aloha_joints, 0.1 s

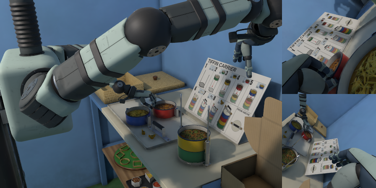R joints 133 34 39 55 20 -73 -92, 597 -245 421, 6 15 -99, 31 94 16, 81, tips 13 -10 103, 18 89 104, 3 90 105, -11 90 102. L joints 87 37 -16 57 -70 16 -48, 569 393 51, 43 -22 -88, -77 41 -48, 0, tips 13 -35 103, 17 -44 104, 4 -43 104, -11 -47 101. Torso joints 778. Base. Camera 82 -872 654, 30 88 -36, 94 -34 -6
[1.512, 0.648, -0.277, 0.989, -1.230, 0.279, -0.835, 0.00, 0.013, -0.035, 0.103, 0.017, -0.044, 0.104, 0.004, -0.043, 0.104, -0.011, -0.047, 0.101, 2.317, 0.590, 0.681, 0.966, 0.350, -1.268, -1.597, 1.00, 0.013, -0.010, 0.103, 0.018, 0.089, 0.104, 0.003, 0.090, 0.105, -0.011, 0.090, 0.102, 0.778, 0.000, 0.000, 0.000]

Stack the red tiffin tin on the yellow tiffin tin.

[1.599, 0.644, -0.324, 1.074, -1.241, 0.271, -0.856, 0.01, 0.019, -0.069, 0.079, 0.016, -0.023, 0.091, 0.004, -0.030, 0.097, -0.010, -0.041, 0.099, 2.319, 0.592, 0.680, 0.970, 0.351, -1.267, -1.598, 1.00, 0.013, -0.010, 0.103, 0.018, 0.089, 0.104, 0.003, 0.090, 0.105, -0.011, 0.090, 0.102, 0.778, 0.000, 0.000, 0.000]
